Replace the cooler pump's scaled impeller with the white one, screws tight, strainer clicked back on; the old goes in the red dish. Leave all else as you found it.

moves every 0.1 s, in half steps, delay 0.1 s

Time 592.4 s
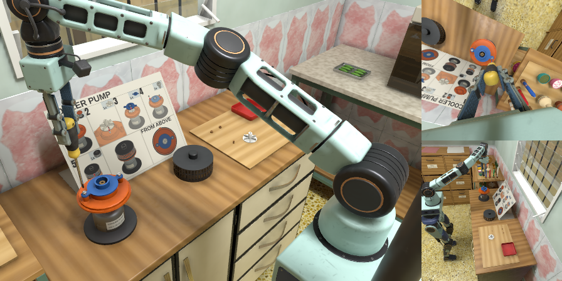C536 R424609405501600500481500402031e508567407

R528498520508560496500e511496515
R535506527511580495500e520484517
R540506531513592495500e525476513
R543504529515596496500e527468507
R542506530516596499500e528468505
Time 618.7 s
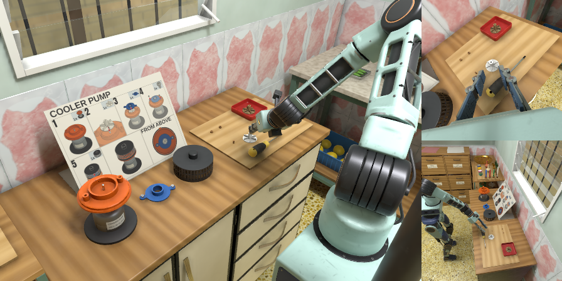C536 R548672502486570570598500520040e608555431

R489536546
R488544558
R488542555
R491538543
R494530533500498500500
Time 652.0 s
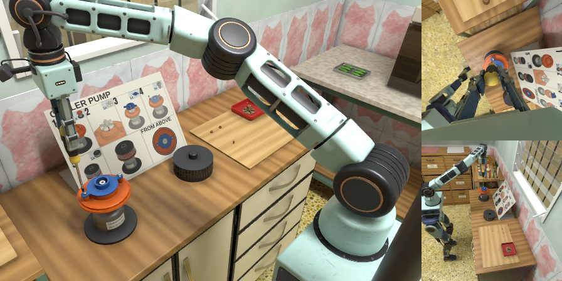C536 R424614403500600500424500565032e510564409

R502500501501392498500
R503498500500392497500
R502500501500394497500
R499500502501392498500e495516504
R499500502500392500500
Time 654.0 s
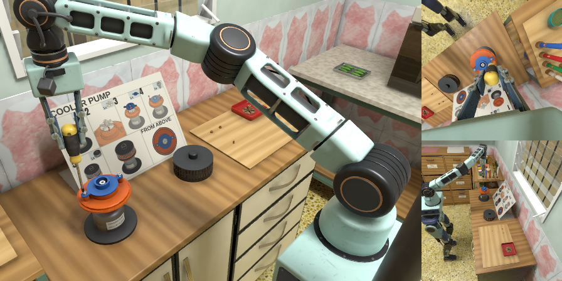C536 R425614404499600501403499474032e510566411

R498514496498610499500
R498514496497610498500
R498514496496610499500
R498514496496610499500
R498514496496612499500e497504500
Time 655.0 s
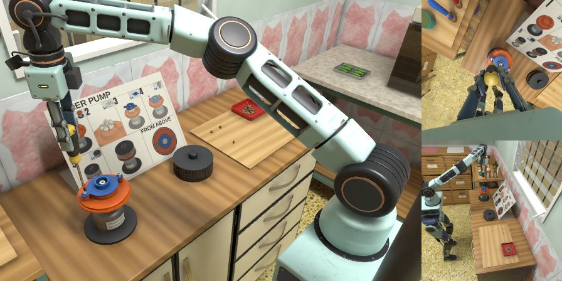C536 R424614404500600502520498598032e510562407

R497514498496610502500
R496514499496610502500
R494514498496610502500
R496514499496608502500
R494514501498608503500
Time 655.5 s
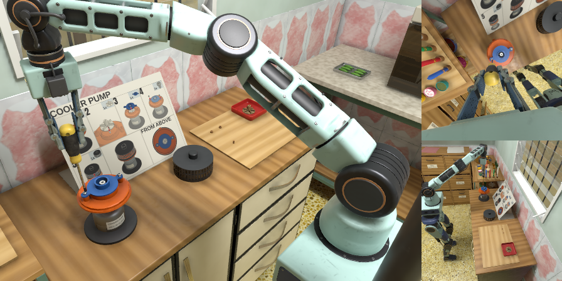C536 R424614404501600501594499535032e510560404

R494514501498610503500
R494512501498608503500
R496512502498602503500
R497512500499566504500
hold
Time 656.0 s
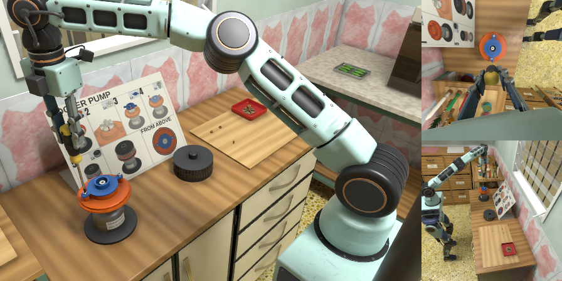C536 R424614404501600500586499450032e510557403

R494512501499504502500
hold
hold
R496500499
R496492499500494503500
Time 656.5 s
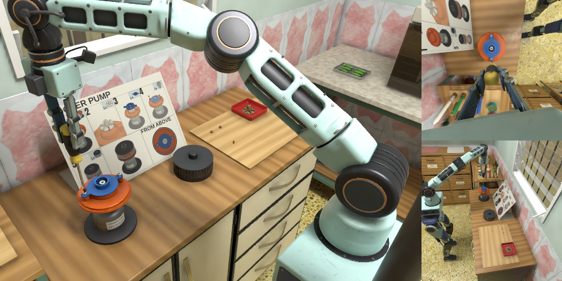C536 R424614404501600500586499448032e510558402

R496490499499456502500
R500492500500414500500
R498500499501396498500
R498502496501392498500
R499500494500390500500
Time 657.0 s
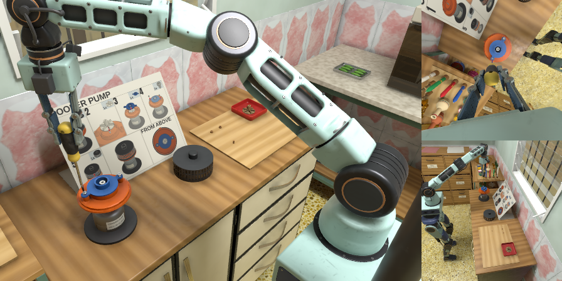C536 R423613404500600500598500518032e510559404

R502498497500390500500
R501500498501392498500
R501500498501394498500
R501500496501390498500
R503500500501392498500
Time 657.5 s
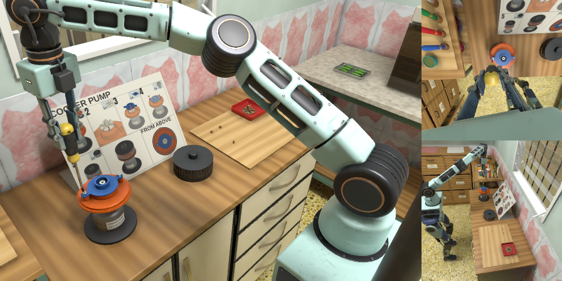C536 R424613403500600500536500593032e510561406

R503500500498390499500
R503500500498394499500
R503500500501394498500
R503500500501392498500
R503500500500392500500
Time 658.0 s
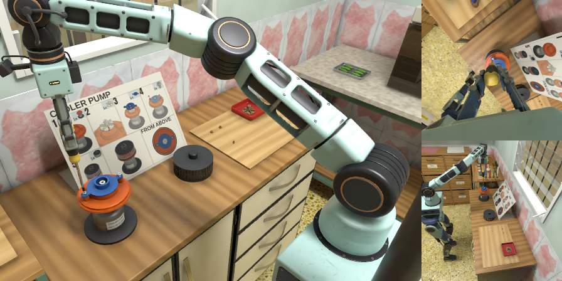C536 R424613403500600500439500579032e510563408

R503500502500392500500
R502500504501392498500
R500500500500390497500
R500500500501392498500
R502500501501394498500e497514505
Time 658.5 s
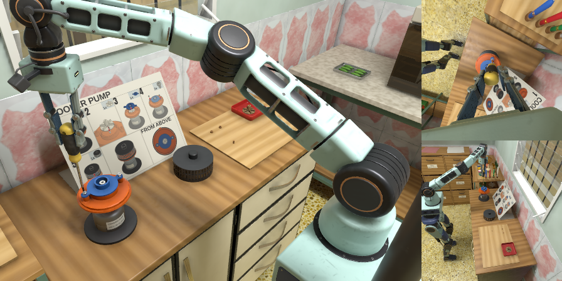C536 R425613404500600500400500490032e510565410

R500498503501392498500
R498500503498392499500
R499500502501392498500
R499500502501400498500
R499500502500436500500
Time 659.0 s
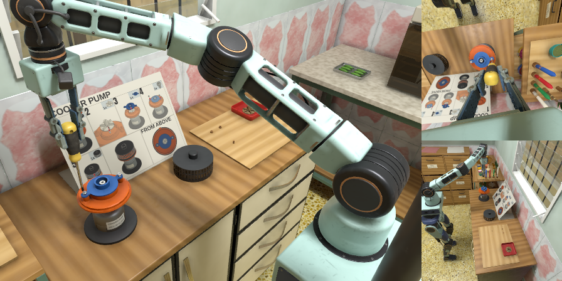C536 R425613404500600500455500411032e509568410

R499500502500478500500
hold
hold
R503502500
R504506501
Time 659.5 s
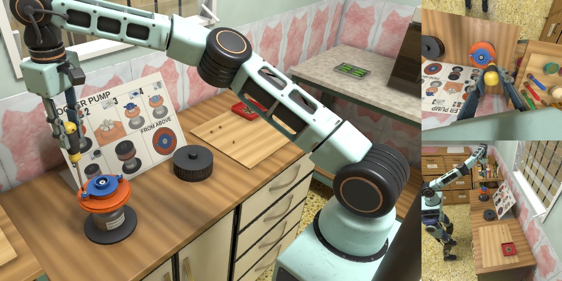C536 R425613404500600500463500407032e509568411

R503512502
R502518501500506500500
R501514498500544500500
R500512497497586500500
R498510499497604500500
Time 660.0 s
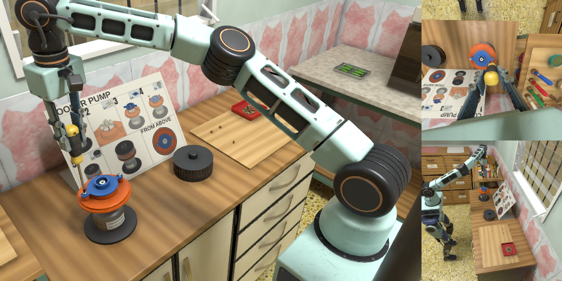C536 R425615404499600500435500424032e510568412

R500510497498608499500
R498510496500610500500
R498510496500610500500
R497510498497610500500
R497510498497608500500e498500499
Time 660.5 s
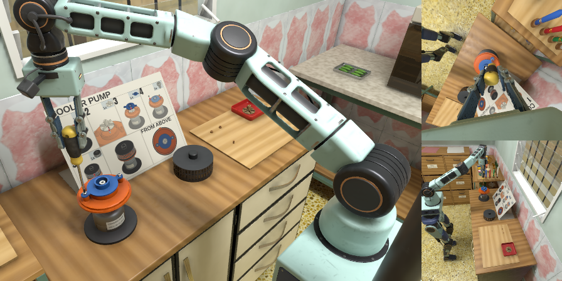C536 R425615404500600500401500514032e511565411

R497510498497610500500e498500499
R497510498500610500500e499496494
R496510499497610500500
R497510500497608500500
R496510499497608500500
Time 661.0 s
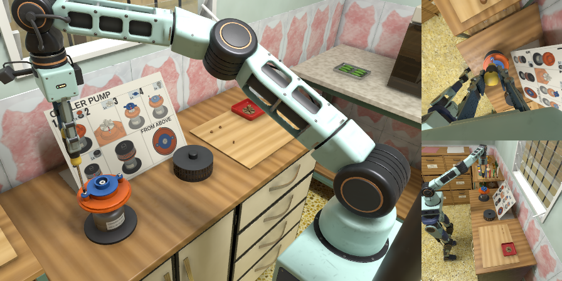C536 R424615404499600500459500591032e511563409

R496510499500612500500
R496510499498610499500
R496510502497608500500
R498510503497610500500
R498510503499610502500
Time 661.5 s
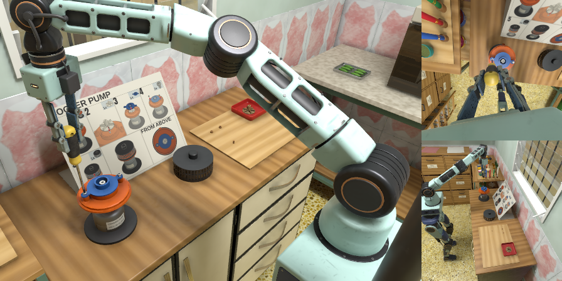C536 R424615404500600500557500582032e511561406

R499510502500610500500
R499510502500610500500
R499510502500608500500
R500510503500610500500
R500508503497612500500
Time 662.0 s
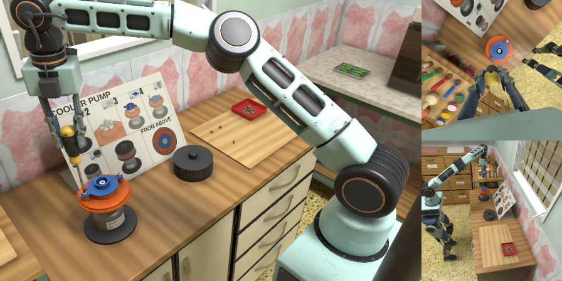C536 R424615404500600500600500494032e511558404

R500508503497600500500
R499506502500564500500
hold
hold
hold
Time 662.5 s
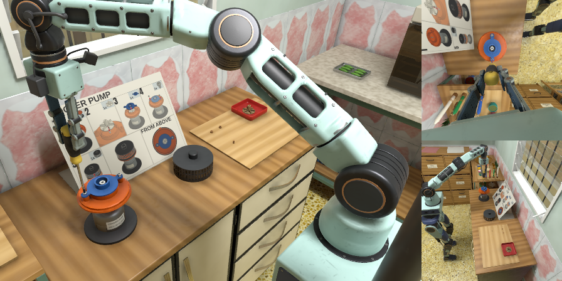C536 R424615405500600500586500448032e512557403

R498498499
R497492498500494500500
R497490498500456500500
R498494499500414500500
R498500499501394498500
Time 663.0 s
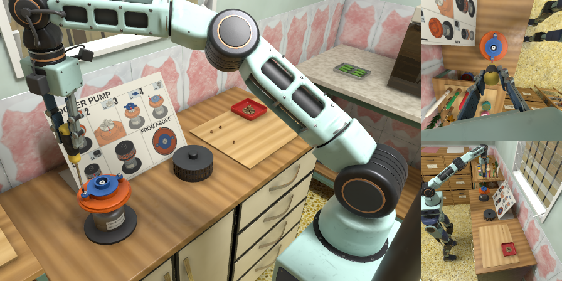C536 R424614405500600500598500478032e511558403

R498500496501392498500
R498500496501392498500
R500500497500392500500
R501500498500392500500
R501500498500392500500
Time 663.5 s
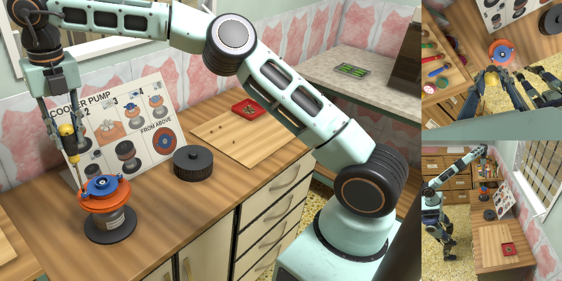C536 R423614404500600500570500572032e510560405

R502500497501392498500
R502500497501392498500
R502500497501390498500
R503500500500390500500
R503500500498392499500
